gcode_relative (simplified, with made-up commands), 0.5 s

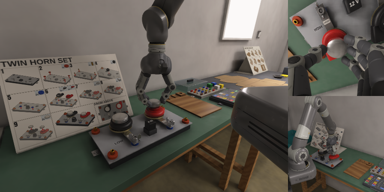R 419 281 111, 0 1 -100, -3 100 1, 48, tips 0 -34 175, 30 26 177, 0 38 179, -30 26 177. Camera -110 383 327, 93 -10 -36, -11 -99 0

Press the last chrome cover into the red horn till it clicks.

G91 G1 X-1.2 Y-1.2 Z-9.8 A0.0 B0.0 C0.0 S33.5
